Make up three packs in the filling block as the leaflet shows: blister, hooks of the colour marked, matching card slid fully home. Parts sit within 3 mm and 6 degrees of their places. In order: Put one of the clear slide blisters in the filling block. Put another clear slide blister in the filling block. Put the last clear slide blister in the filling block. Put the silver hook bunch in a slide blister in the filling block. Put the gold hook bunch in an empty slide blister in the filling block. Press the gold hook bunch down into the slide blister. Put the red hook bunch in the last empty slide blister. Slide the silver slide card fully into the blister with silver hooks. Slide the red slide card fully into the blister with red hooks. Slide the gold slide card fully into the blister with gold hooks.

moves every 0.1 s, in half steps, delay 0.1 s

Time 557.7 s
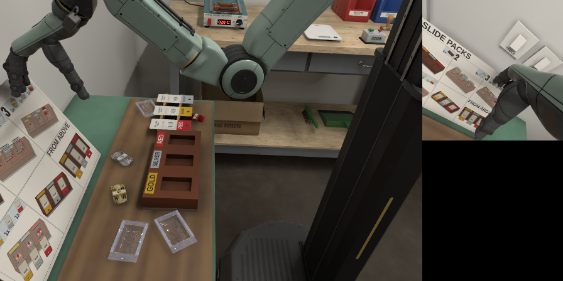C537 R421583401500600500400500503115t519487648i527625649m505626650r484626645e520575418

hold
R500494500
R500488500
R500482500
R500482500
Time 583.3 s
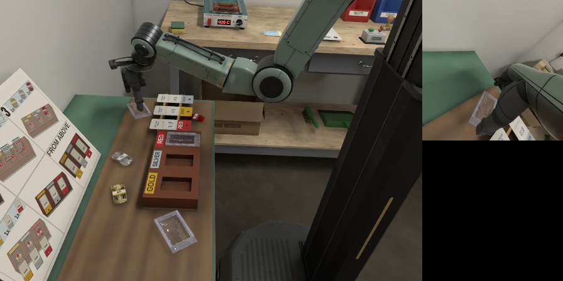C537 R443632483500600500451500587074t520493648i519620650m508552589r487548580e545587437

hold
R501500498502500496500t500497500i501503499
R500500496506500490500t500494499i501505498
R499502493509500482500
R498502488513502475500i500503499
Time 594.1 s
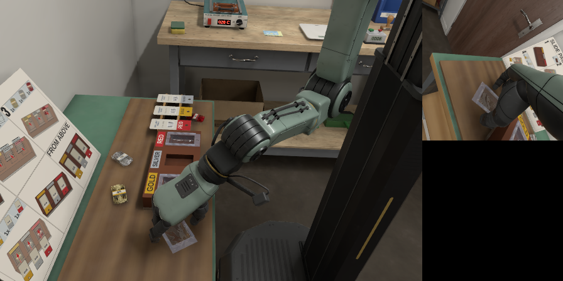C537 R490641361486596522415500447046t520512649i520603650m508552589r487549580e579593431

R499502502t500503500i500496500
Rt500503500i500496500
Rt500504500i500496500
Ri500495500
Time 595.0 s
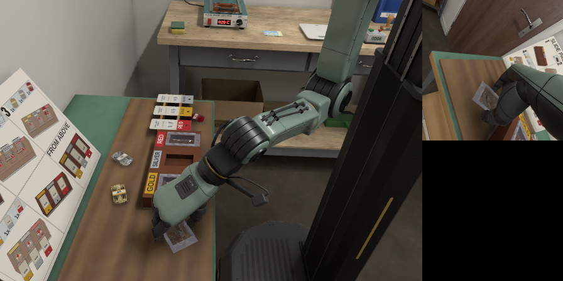C537 R490642361486596522415500447035t520519649i520593650m508552589r487549580e579593431

R500494500r500500496
R500486500t500504500i500497500m500500497
R500470500
R500458500
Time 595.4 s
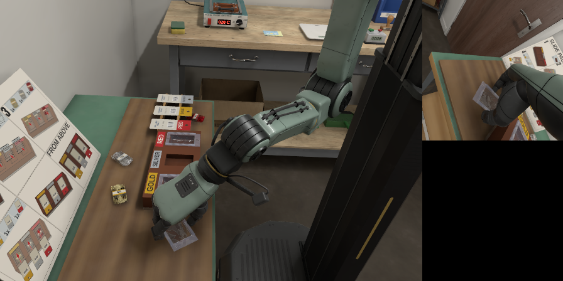C537 R490640361486597522415500447034t520519648i520592650m508552586r487549576e579593431

R500458500m500500498r500501499
R500468500
R498482499
hold
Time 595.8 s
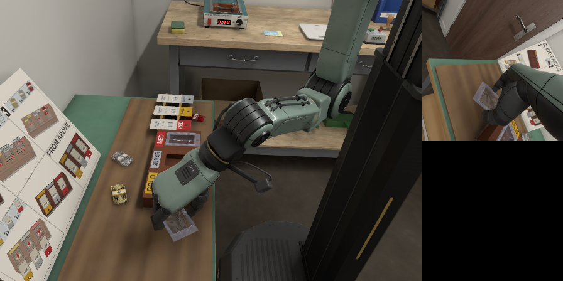C537 R490631361486597522415500447033t520520649i519592650m508552584r487550575e578593430

R500500500
hold
hold
R500492504501498498500
R499480513502494494500
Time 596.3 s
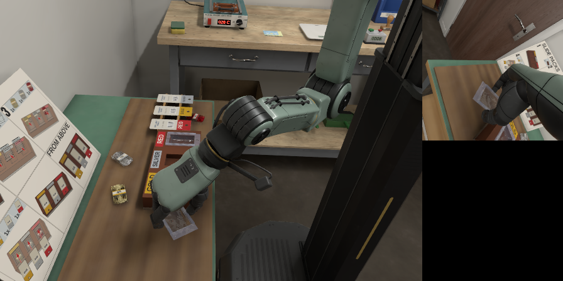C537 R490631361486596522416500446033t520520649i519592650m508552584r487550575e578593430

R497466533508486486500
R497462555511476479500
R496468572510466476500
R496478578507460477500
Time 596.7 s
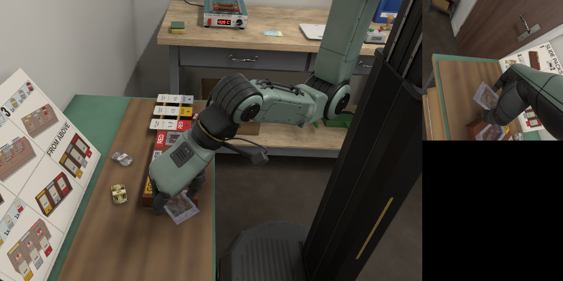C537 R490624370494596526425513435033t520520649i519592650m508552584r487550575e576593428

R495484580504458480500
R498492577498456488500
R501498576493456495500
R502502574493458497500
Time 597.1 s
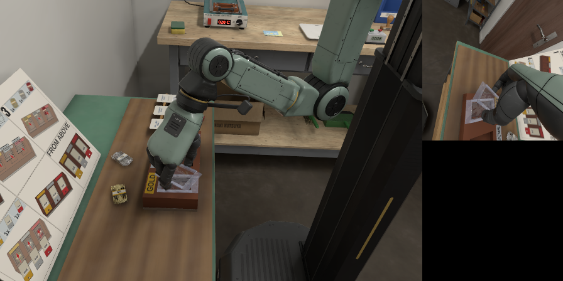C537 R489622387496597525452520415033t520520649i519592650m508552584r487550575e576593429

R501506572490460502500
R501512572488460508500
R501514570486460514500
R503522562485464515500
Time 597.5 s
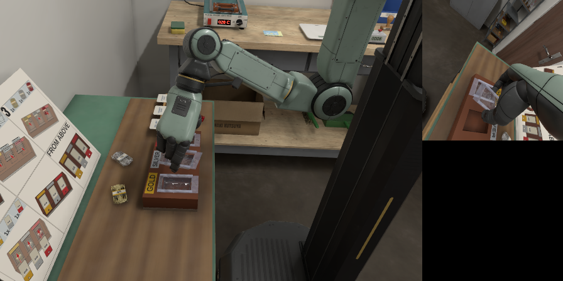C537 R489623403485598513481510402033t520520649i519592650m508552584r487550575e579593429

R502532553488472514500
R501536533494482510500
R501534513498492504500
R501524503
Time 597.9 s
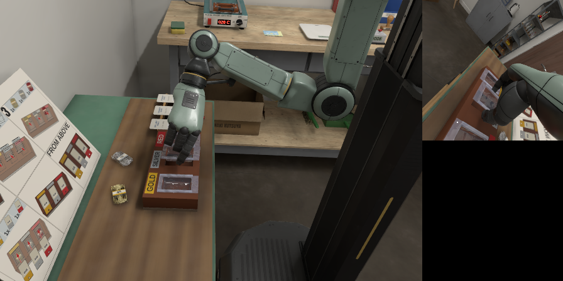C537 R489630412474597500499500400033t520520649i519592650m508552584r487550575e581593428

R500512500502500501500
R500506500
hold
hold
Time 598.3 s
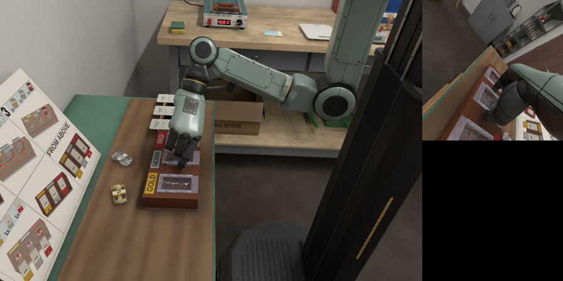C537 R489632412474597500500500400033t519520649i519592650m508552584r487550575e582593428

Rt500502500
Rt500501500i500499500
Rt500499500i500501500
hold
Rt500498500i500502500
Ri500502500
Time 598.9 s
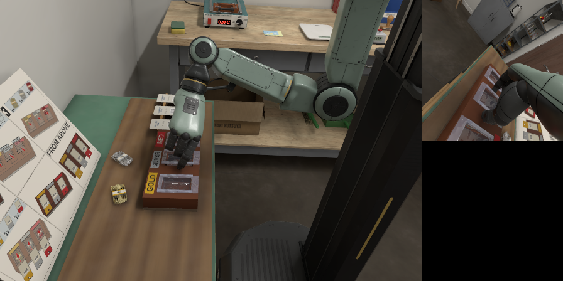C537 R489632412474597500499500400034t519519649i519592650m508552584r487550575e582593428

Rt500495500i500505500
Rt500494500i500506500
Rt501494500
Rt501498500i501504500
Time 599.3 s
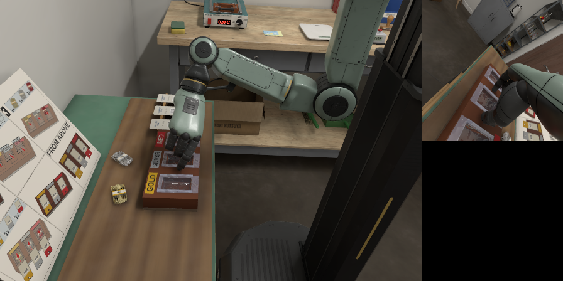C537 R489632412474597500499500400042t519514649i519597650m508552584r487550575e582593428

hold
Rt500501500
Rt500502500
Ri500500501
Rt500501500i500499500
R500498500t500503500i500497500m500500506r500499505
R501492503500502500500t500502500i500498500
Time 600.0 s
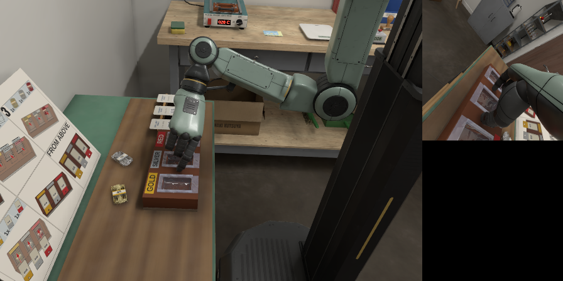C537 R489632412474597500499500400042t520515649i520599650m508552585r487549576e582593428

R505484515499508497500t500504500i500497500m500500502r500499501
R511478537500516496500t500504500i500497500m500500497r500500497
R516478561499526493500t500501500i500498500m500500501r500500501
R523484585498538490500t500499500
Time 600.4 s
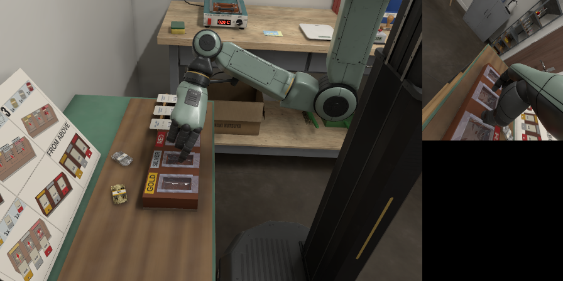C537 R491628420477597502487499401036t519519649i520595650m508552587r487549577e583593427

R528490600496546488500
R530496605497548486500
R527500607497548486500
R527502607496548488500
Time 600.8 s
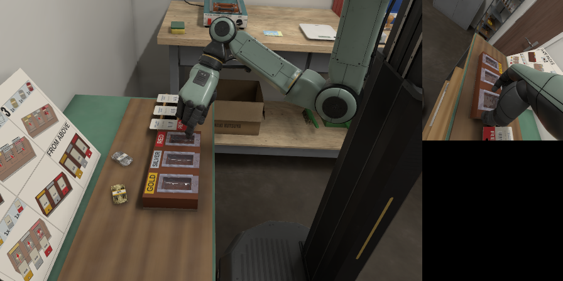C537 R498626443487599504453498412038t520517649i520595650m508552589r487549580e584593425

R529504607496548488500
R530510610495548487500
R528518605494546489500
R521526585498536490500
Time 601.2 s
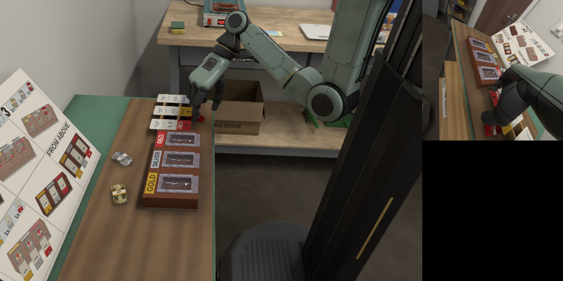C537 R504628463495600501428498431038t520517649i520595650m508552590r487549580e581593425

R516528561499526493500
R510524534500516496500
R503516514
R501508503503502499500
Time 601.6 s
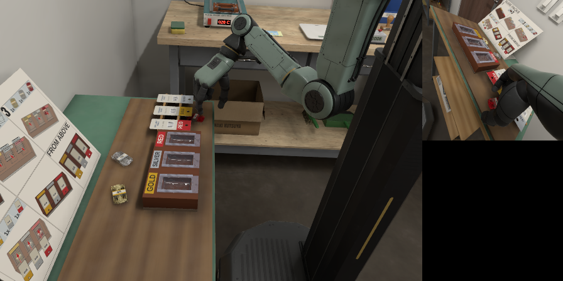C537 R507634475500600499417499444038t520517649i520595650m508552590r487549580e578593428

hold
hold
R500502500
R502512501
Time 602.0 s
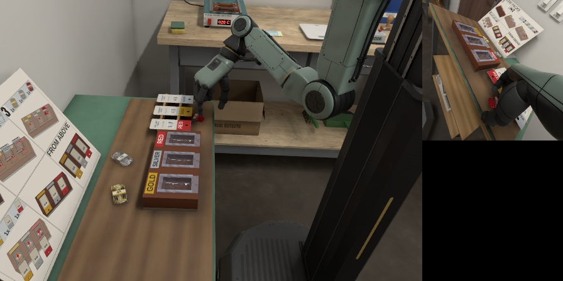C537 R507634475500600500417500445038t520517649i520595650m508552590r487549580e578593427

R503522499500502500500
R503532497500504500500
R505538498
R503530499
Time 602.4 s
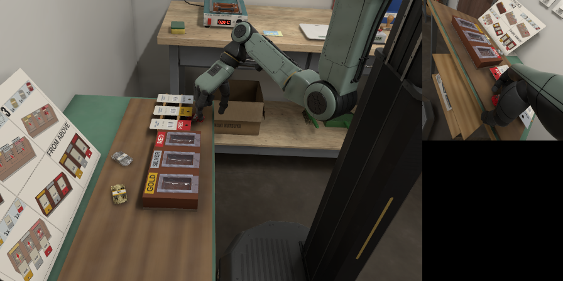C537 R508641475500600500416500446038t520517649i520595650m508552590r487549580e580593426

R502516501
R507506505
R512502512
R514500514
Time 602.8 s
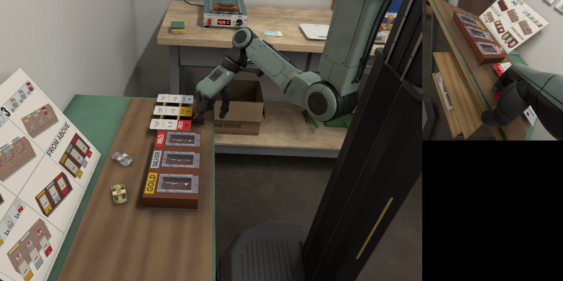C537 R510643476500600500416500446038t520517649i520595650m508552590r487549580e580593425

R512498514
R506494507
R499488502
R498474499
